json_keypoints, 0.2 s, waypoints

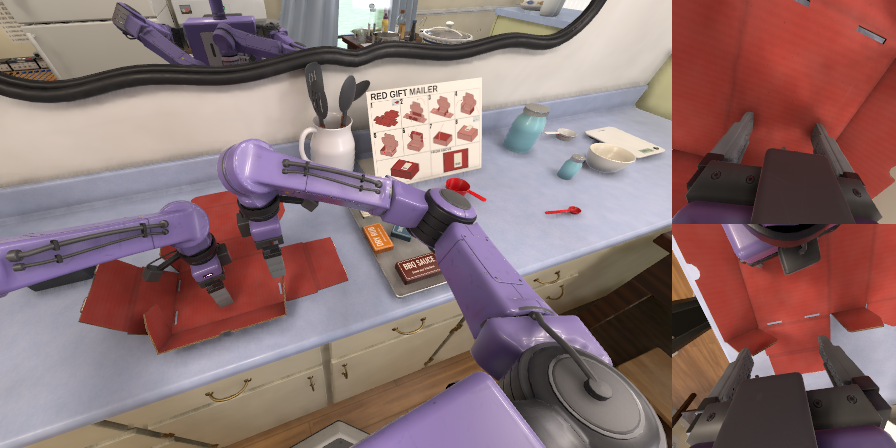R 478 -53 117, 1 0 -100, 99 -11 1, 94. L 519 81 15, 0 0 -100, -100 -6 0, 83. Base. Camera 118 -33 552, 63 -29 -72, -42 -91 0
{"right": {"points": [476.7, -52.8, 237.4, 421.5, -46.9, 116.8, 534.8, -59.5, 118.2]}, "left": {"points": [519.0, 80.8, 134.7, 467.6, 77.8, 14.7, 570.7, 83.8, 14.8]}, "base": [0.0, 0.0, 0.000]}

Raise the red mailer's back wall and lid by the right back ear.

{"right": {"points": [543.6, -61.8, 235.3, 486.9, -55.7, 115.3, 600.2, -68.5, 115.3]}, "left": {"points": [519.1, 81.1, 117.7, 466.4, 78.3, -2.0, 570.3, 84.6, -2.6]}}
